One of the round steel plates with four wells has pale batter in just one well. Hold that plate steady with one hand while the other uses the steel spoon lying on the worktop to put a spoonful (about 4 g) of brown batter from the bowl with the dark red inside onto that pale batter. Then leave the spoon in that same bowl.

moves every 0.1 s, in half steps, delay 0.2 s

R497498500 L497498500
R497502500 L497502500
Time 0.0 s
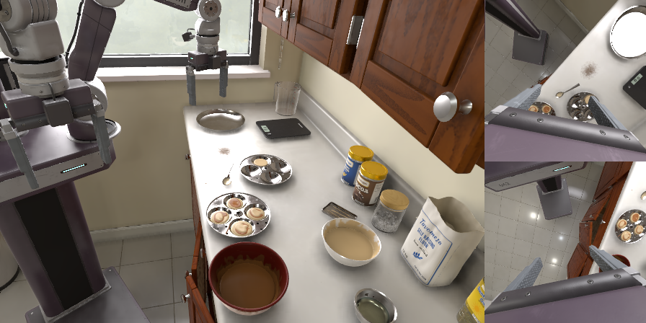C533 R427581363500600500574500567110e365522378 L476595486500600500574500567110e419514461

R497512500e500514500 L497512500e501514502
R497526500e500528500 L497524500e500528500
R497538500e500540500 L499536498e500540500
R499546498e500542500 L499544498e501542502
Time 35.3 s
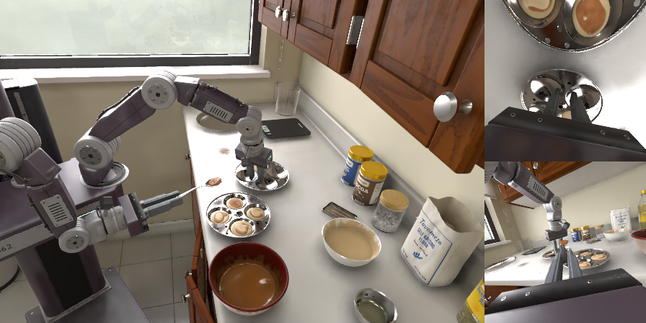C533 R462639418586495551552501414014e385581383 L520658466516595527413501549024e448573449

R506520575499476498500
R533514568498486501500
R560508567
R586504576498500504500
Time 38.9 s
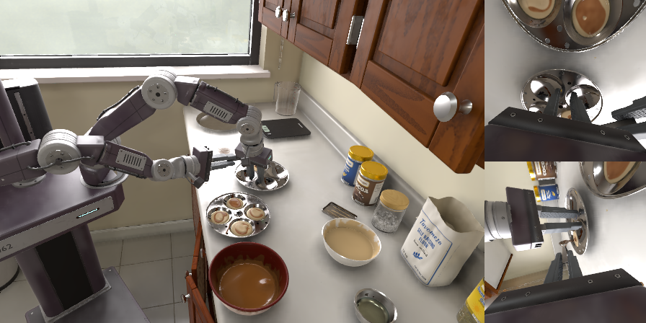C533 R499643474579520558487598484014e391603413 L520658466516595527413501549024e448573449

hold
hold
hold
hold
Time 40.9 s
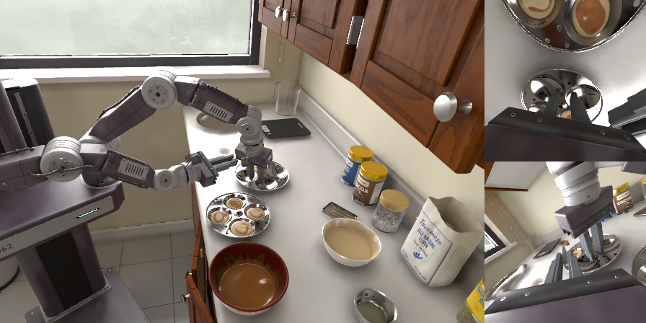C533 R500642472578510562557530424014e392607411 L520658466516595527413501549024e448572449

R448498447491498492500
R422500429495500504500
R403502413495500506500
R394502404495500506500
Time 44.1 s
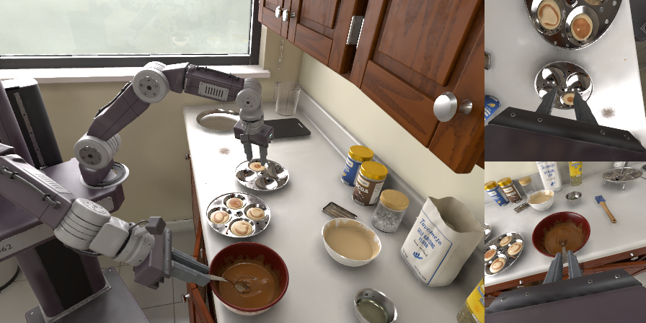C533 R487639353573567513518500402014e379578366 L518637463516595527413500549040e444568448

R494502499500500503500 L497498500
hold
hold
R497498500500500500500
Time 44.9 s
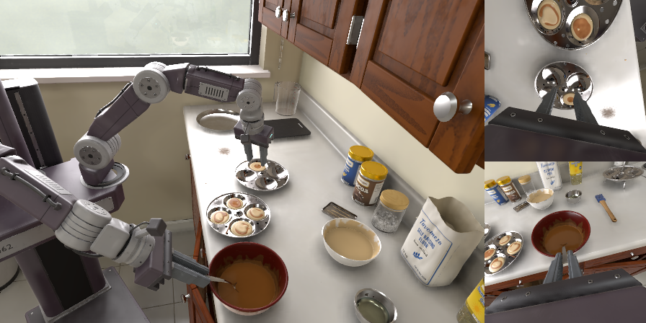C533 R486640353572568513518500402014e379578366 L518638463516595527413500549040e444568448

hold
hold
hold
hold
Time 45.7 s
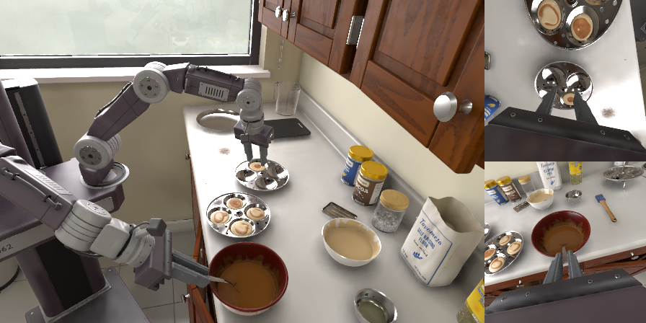C533 R487640353572568513518500402022e379578366 L518638463516595527413500549040e444568448

R496496501
R488492501
R482484499
R475472496
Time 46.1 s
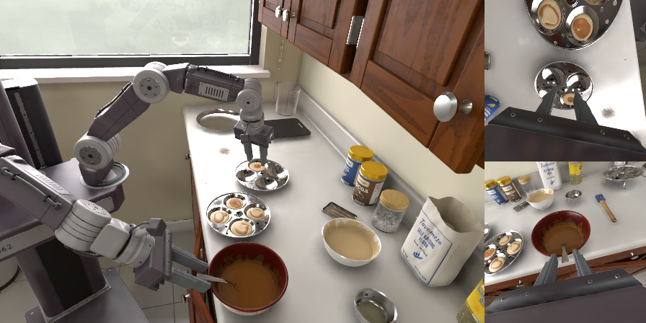C533 R486640353572568513518500402037e379578366 L518638463516595527413500549040e444568448

R471462494500500500505
R466456495
R466454495500500500514
R466458495
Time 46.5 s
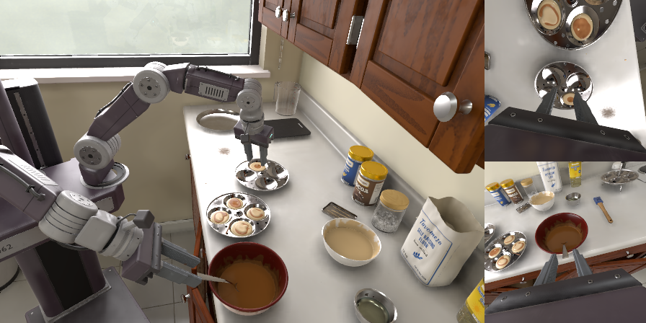C533 R481634352572568513518499402037e375573367 L518638463516595527413500549040e444568448

R471464494500500500506
R479472496
R484482499
hold
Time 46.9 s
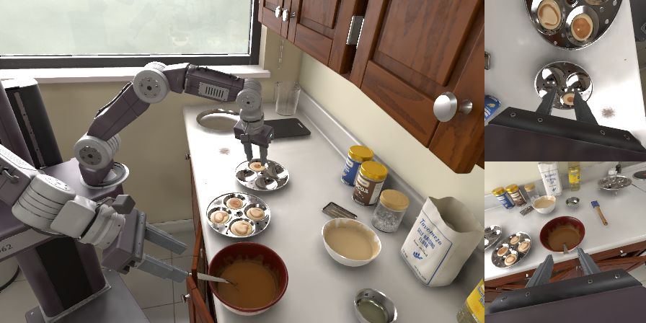C533 R475625351573567513518499402057e369567368 L518638463516595527413500549040e444568448

hold
hold
hold
hold
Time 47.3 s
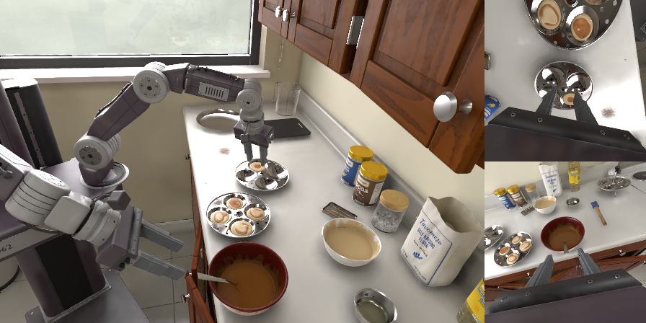C533 R474624351573568513518499402057e368566368 L518638463516595527413500549040e444568448

hold
hold
hold
hold
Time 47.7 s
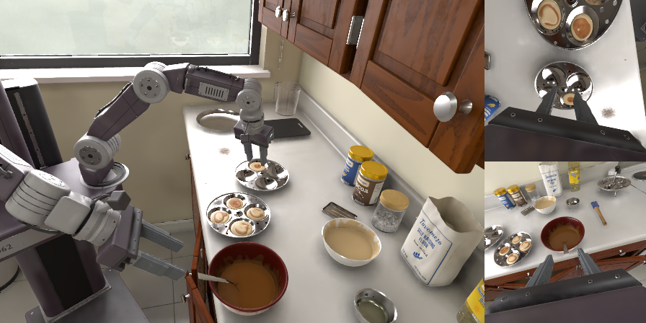C533 R474624351573568513518499402057e368566368 L518638463516595527413500549040e444568448

hold
hold
hold
hold
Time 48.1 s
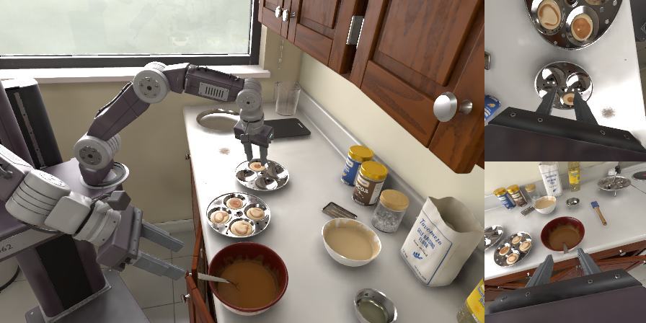C533 R474624351573568513518499402057e368566368 L518638463516595527413500549040e444568448

hold
hold
hold
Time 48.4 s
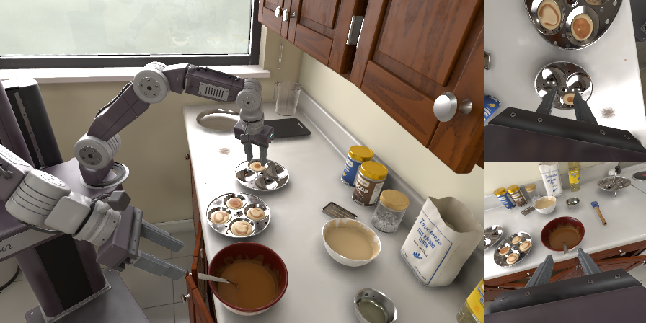C533 R474624351573568513518499402057e368566368 L518638463516595527413500549040e444568448

hold
hold
hold
hold
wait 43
done
